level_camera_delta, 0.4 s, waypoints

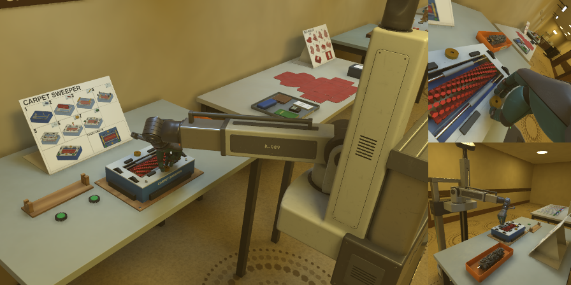R -116 825 1319, 0 100 0, 42 0 91, 29, tips 15 24 122, 24 68 123, 6 69 123, -8 28 66, -17 31 58. Base. Camera 912, 4 48 88, 100 -8 0

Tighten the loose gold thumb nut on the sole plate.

R501500499499396500505t500499500i499504500m500503500r499502507l499501508 B500500500
